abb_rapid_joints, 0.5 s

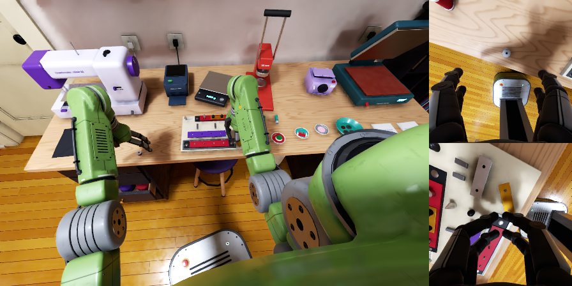R joints 11 -22 85 50 119 148 -77, 472 -270 57, 0 0 -100, -100 -10 0, 5, tips 18 -10 146, 18 11 146, -18 10 146, -18 -10 146. L joints -7 -4 87 28 123 144 -140, 535 146 95, 0 0 -100, 0 -100 0, 126, tips 18 74 147, 18 -74 147, -18 -74 147, -18 74 147. Torso joints 600. Camera 99 -26 674, 51 -21 -84, -37 -93 0
T_ROB_R: MoveAbsJ [10.6,-22.2,84.6,50.4,119.4,148.5,-76.6], vmax, fine, tool0;
T_ROB_R: g_MoveTo 5.0;
T_ROB_R: Set_thumb [18.4,-10.2,146.3];
T_ROB_R: Set_index [18.4,10.8,146.1];
T_ROB_R: Set_middle [-18.4,10.4,146.0];
T_ROB_R: Set_ring [-18.4,-9.9,146.1];
T_ROB_L: MoveAbsJ [-6.5,-4.4,87.1,28.2,123.0,144.0,-140.5], vmax, fine, tool0;
T_ROB_L: g_MoveTo 126.1;
T_ROB_L: Set_thumb [18.4,74.0,146.6];
T_ROB_L: Set_index [18.4,-74.1,146.5];
T_ROB_L: Set_middle [-18.4,-74.1,146.5];
T_ROB_L: Set_ring [-18.4,74.1,146.5];
Set_torso [599.7];

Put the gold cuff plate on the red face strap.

T_ROB_R: MoveAbsJ [16.8,-23.6,89.0,46.3,121.4,146.1,-93.4], vmax, fine, tool0;
T_ROB_R: g_MoveTo 19.8;
T_ROB_R: Set_thumb [18.4,-17.6,146.2];
T_ROB_R: Set_index [18.4,18.3,146.1];
T_ROB_R: Set_middle [-18.4,18.0,146.1];
T_ROB_R: Set_ring [-18.4,-18.0,146.4];
